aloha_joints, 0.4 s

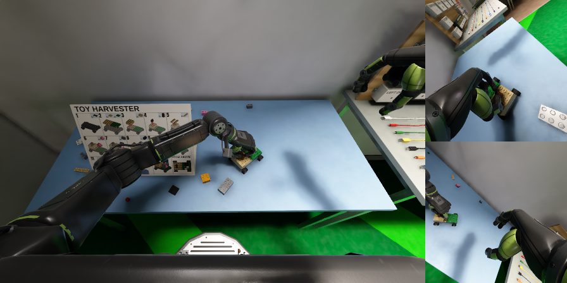R joints 14 106 7 120 100 -65 24, 395 -359 1167, 0 0 -100, 99 17 0, 60, tips 15 9 124, 24 84 125, 6 84 125, -10 40 66, -21 39 60. L joints 51 7 -70 75 68 -56 -25, 447 -123 829, -4 -5 -100, -17 99 -4, 3, tips 18 -33 106, 19 -59 108, 7 -45 63, -10 -43 56, -22 -42 51. Torso joints 456. Base. Head 0 54. Camera 96 -3 1416, 59 0 -81, 0 -100 0
[0.898, 0.127, -1.216, 1.314, 1.179, -0.980, -0.428, 0.04, 0.018, -0.033, 0.106, 0.019, -0.059, 0.108, 0.007, -0.045, 0.063, -0.010, -0.043, 0.056, -0.022, -0.042, 0.051, 0.237, 1.846, 0.129, 2.101, 1.744, -1.143, 0.419, 0.62, 0.015, 0.009, 0.124, 0.024, 0.084, 0.125, 0.006, 0.084, 0.125, -0.010, 0.040, 0.066, -0.021, 0.039, 0.060, 0.456, 0.000, 0.000, 0.000, 0.001, 0.943]

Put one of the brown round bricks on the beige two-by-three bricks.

[0.893, 0.125, -1.217, 1.307, 1.179, -0.972, -0.438, 0.01, 0.018, -0.038, 0.104, 0.020, -0.053, 0.105, 0.007, -0.045, 0.063, -0.010, -0.043, 0.056, -0.021, -0.042, 0.051, 0.237, 1.846, 0.129, 2.101, 1.744, -1.143, 0.419, 0.62, 0.015, 0.009, 0.124, 0.024, 0.085, 0.125, 0.006, 0.085, 0.125, -0.010, 0.040, 0.066, -0.021, 0.039, 0.060, 0.456, 0.000, 0.000, 0.000, 0.001, 0.943]
